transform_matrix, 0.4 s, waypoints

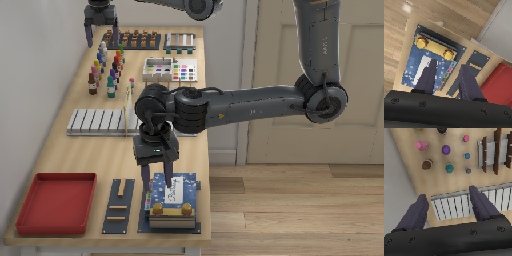R 541 -374 211, 0 0 -100, -100 0 0, 75. L 323 262 135, 0 0 -100, 96 26 0, 41. Base. Camera 240 1187 872, 0 -84 -54, -100 -1 1
right matrix: -0.003 -1.000 -0.003 0.541 -1.000 0.003 -0.002 -0.374 0.002 0.003 -1.000 0.211; gripper: 0.075
left matrix: -0.263 0.965 -0.001 0.323 0.965 0.263 0.002 0.262 0.002 -0.001 -1.000 0.135; gripper: 0.041
base: 0.000 0.000 0.000

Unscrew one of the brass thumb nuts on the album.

right matrix: -0.003 -1.000 -0.004 0.541 -1.000 0.003 -0.002 -0.374 0.002 0.004 -1.000 0.182
left matrix: -0.263 0.965 -0.001 0.323 0.965 0.263 0.002 0.262 0.002 0.000 -1.000 0.107
